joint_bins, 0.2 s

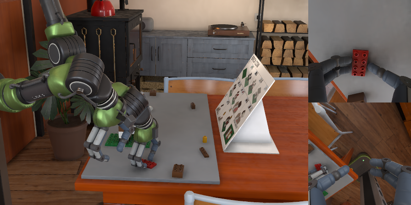R joints 22 -7 117 39 -97 113, 427 -285 164, 0 0 -100, -57 -82 0, 42, tips 0 -30 130, 12 29 131, -12 29 131. L joints -41 20 58 -39 -89 -73, 487 -40 14, 0 0 -100, 48 88 0, 33, tips 0 26 130, 12 -24 131, -12 -25 131. Torso joints 692. Base. Camera 605 -1157 610, -8 94 -33, 100 8 0

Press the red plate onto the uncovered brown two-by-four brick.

128 128 128 128 128 128 85 128 128 128 128 128 128 128 128 128 128 128 128 128 128 128 67 128 128 128 128 128 128 128 128 128 128 128 128 128
